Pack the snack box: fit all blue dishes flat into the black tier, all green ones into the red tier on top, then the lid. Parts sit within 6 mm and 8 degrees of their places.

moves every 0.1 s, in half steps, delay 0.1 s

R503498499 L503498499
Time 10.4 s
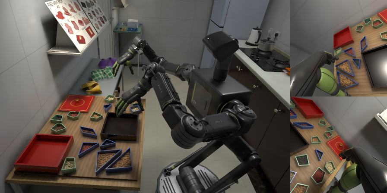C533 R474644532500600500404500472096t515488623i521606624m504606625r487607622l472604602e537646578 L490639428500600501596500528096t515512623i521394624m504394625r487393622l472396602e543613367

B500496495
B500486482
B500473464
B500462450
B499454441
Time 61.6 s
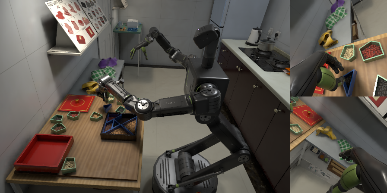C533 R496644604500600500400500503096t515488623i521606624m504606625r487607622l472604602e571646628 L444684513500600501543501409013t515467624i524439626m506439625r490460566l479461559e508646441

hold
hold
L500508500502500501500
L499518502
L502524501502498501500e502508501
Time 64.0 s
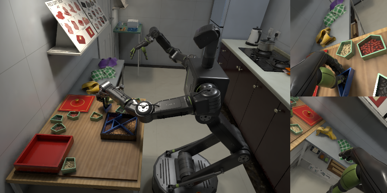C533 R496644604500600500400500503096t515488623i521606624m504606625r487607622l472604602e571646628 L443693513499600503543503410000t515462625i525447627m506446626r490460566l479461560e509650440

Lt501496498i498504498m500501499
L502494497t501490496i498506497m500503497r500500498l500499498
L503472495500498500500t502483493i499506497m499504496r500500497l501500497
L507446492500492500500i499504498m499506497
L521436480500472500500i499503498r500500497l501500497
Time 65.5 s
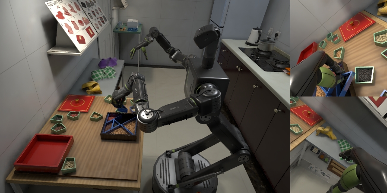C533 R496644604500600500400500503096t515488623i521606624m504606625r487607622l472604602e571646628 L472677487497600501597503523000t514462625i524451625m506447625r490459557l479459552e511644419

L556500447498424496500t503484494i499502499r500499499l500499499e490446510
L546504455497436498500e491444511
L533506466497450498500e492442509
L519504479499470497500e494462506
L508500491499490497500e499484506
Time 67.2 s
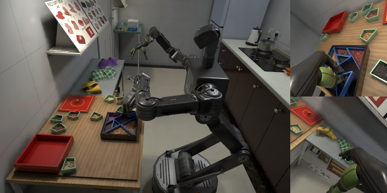C533 R496644604500600500400500503096t515488623i521606624m504606625r487607622l472604602e571646628 L482679478497600501568501573000t514462624i523451625m506446625r490457556l478458551e509629420

L503506499512476507500e500480504
L503510499507486504500
L500510500e499490506
L502510501e499486506
L502506501e499488506
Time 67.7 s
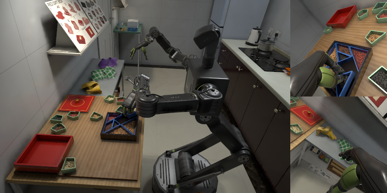C533 R496644604500600500400500503096t515488623i521606624m504606625r487607622l472604602e571646628 L482682478493600507558499581000t514462624i523451625m506446625r490457556l478458551e509625422

L503508499e500488504
L501508498e500488504
L501514498e500492504
L502520497e499498506
L503522499e498506503
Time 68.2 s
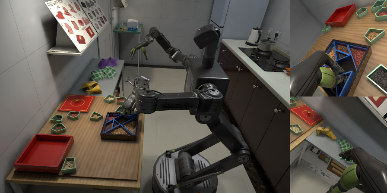C533 R496644604500600500400500503096t515488623i521606624m504606625r487607622l472604602e571646628 L482686479493600507558499581000t514462624i523451625m506446625r490457556l478458551e509623423

L504520500e498508503
L504516500
L504510500
L503504499
hold
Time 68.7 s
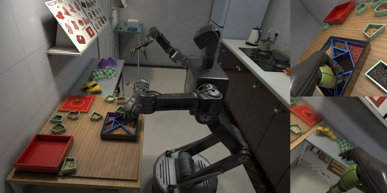C533 R496644604500600500400500503096t515488623i521606624m504606625r487607622l472604602e571646628 L483691479493600507558499581000t514462624i523450625m506447625r490457556l478458551e509625424

hold
hold
Lt505483494i500502499m499505498
hold
L500498496
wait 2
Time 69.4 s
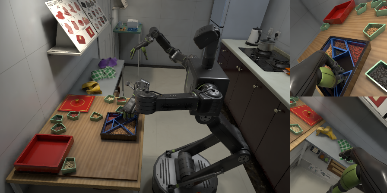C533 R496644604500600500400500503096t515488623i521606624m504606625r487607622l472604602e571646628 L483691479493600507558499581000t515461624i524450625m506446625r490457556l478458551e509625423

hold
L501496498t502492498i499501500m500503499
Lt500501500i500499500m500501500
L501494498t500502500i500498501m500498500
L503492499t500504500i501494502m500496500
L503480499t501506499i500487500m500491499r500501502l500501501e502474501
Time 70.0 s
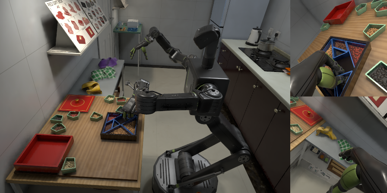C533 R496644604500600500400500503096t515488623i521606624m504606625r487607622l472604602e571646628 L482690479493600507558499581003t514465625i524448626m506444625r490457556l478458551e509624423

L502466501i500487500m500494500r500502504l500500503e503456506
L505456515499508497500t500502500i499493499m500497500r500501503l500501503e503458511
L508456534499520493500i500498499r500501506l501502506e501470519
L513470563499536490500i500502499r500501505e496480535
L518488582499548490500t500499500r500501505l500500503e493492549
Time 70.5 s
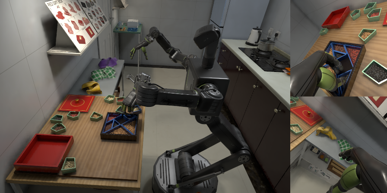C533 R496644604500600500400500503096t515488623i521606624m504606625r487607622l472604602e571646628 L484680487498600507570496571015t515468625i524438625m506439625r490459563l479461557e509615428

L518500582497548489500l500500502e493500549
L514510568497540489500r500500502e494508547
L511518545499528493500e496510532
L507520525501514498500
L505512507500506500500
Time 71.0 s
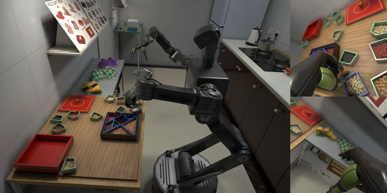C533 R496644604500600500400500503096t515488623i521606624m504606625r487607622l472604602e571646628 L487684503507600504588492546014t515468624i524439625m506439625r490460566l478461559e508616438

hold
L501498498
hold
L501500498
L501508498502500501500
L500516500
L500524500503500499500
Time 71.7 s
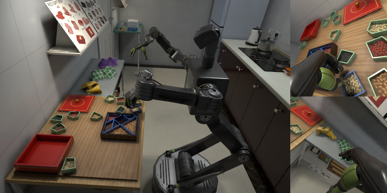C533 R496644604500600500400500503096t515488623i521606624m504606625r487607622l472604602e571646628 L487686504507600504589492545014t515468624i524439625m506439625r490460566l478461559e507618439

L500526500
L500522500
L503516499
L503508499
hold
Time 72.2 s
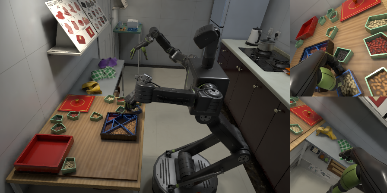C533 R496644604500600500400500503096t515488623i521606624m504606625r487607622l472604602e571646628 L487692504508600505589491545014t515468624i524439625m506439625r490460566l478461559e507622439

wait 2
L502498497t500495500i500504500m500504500
L502500497
Lt500495500i500504500m500505500
Lt500495500i500504500m500505500
Lt500495500i500504500m500505500
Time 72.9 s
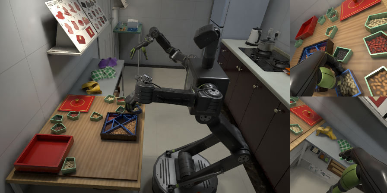C533 R496644604500600500400500503096t515488623i521606624m504606625r487607622l472604602e571646628 L487692504508600505589491545005t515463625i524443625m506443625r490460566l478461559e507622439

Lt500495500i500505500m500505500
Lt500500499i500505500m501500500
L501494498t501493497i499502499m500503498r500500499
L501476498t501486495i498504498m500505497r500500497l501500498
L500452496t502481493i498505497m499507496
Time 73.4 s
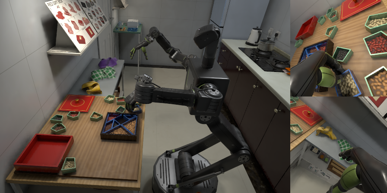C533 R496644604500600500400500503096t515488623i521606624m504606625r487607622l472604602e571646628 L487692504508600505589491545000t515462624i524447626m506446625r490460566l478461559e507621439

L496436484500496500500r500500497l501500497e506462485
L486430469500492500500t502484494r500500497e509460473
L473438446500488500500i498507497r500500497l500500498e511466456
L462456425500484500500r500500497l500500498e513478441
L455476410500480500500e514490434
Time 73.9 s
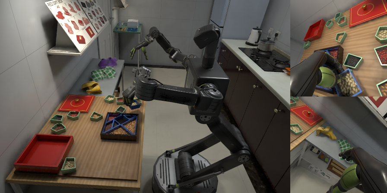C533 R497644604500600500400500503096t515488623i521606624m504606625r487607622l472604602e571646628 L482676495507600505585491551000t515460624i523446625m506447625r490460561l479460555e510612429

L452492403498478499500r500499497l500499498e515500437
L455502410498478499500e514506448
L460510420500480500500l500499498e512510454
L473518446499488502500t501485494r499499498l500499498
L486520469499494502500
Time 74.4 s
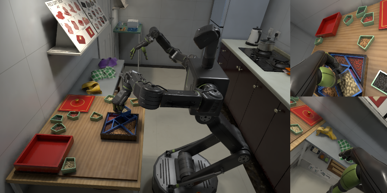C533 R496644604500600499400500503096t515488623i521606624m504606625r487607622l472604602e571646628 L470676472507600506574491567000t515460624i523446625m506447625r490459558l479459552e513614415

L496510486
L501502494500498500500r500498499
hold
L501498498
hold
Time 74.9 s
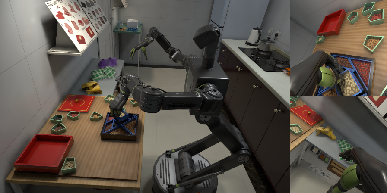C533 R496644604500600500400500503096t515488623i521606624m504606625r487607622l472604602e571646628 L469678469506600506573491568000t515460624i523446625m506447625r490457556l478459551e513615414

L502506501505504499500
L501512503509508496500
L502512501506508497500
L501510498
L501510498
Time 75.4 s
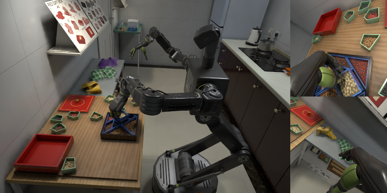C533 R496644604500600500400500503096t515488623i521606624m504606625r487607622l472604602e571646628 L469681470508599510576487564000t515460624i523446625m506447625r490457556l478459551e514617412

L502508497
L504508498
L504508498
L501508498
L501508498
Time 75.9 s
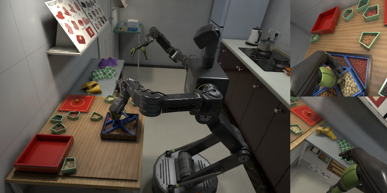C533 R496644604500600500400500503096t515488623i521606624m504606625r487607622l472604602e571646628 L469684470509599510576487564000t515460624i523446625m506447625r490457556l478459551e513619412

L501508498
L503508499
L503508499
L503506499
L501504498
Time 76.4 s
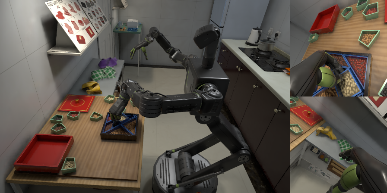C533 R496644604500600500400500503096t515488623i521606624m504606625r487607622l472604602e571646628 L469687470508599510576487564000t515460624i523446625m506447625r490457556l478459551e513620412

L501500498
hold
hold
Lt500492498i500504499m500503499
L501494498t500499500i500501500m500501500
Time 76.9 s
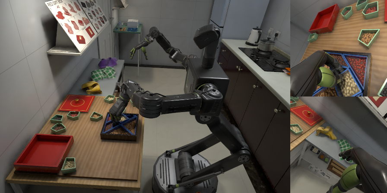C533 R496644604500600500400500503096t515488623i521606624m504606625r487607622l472604602e571646628 L469687470508599510576487564000t515460624i523446625m506446625r490457556l478459551e513620412

Lt500502500i500498500m500498500
L501492498t500504500i500496500m500496500
L502474497t500505499i500493499m500493499r500501502l500501502
L502452497t500505499i500495500m500494500r500504503l501503503e506470497
L502432497t500503500r500501505l500502505
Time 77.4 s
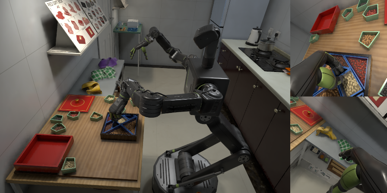C533 R496644604500600500400500503096t515488623i521606624m504606625r487607622l472604602e571646628 L469682470508599510576487564011t515466624i523440625m506440625r490458558l478460553e514617412

L503420499r500501503l500501503
L503430499r500499505l500500502
L501450498l501500502
L499472497
Lr500500502
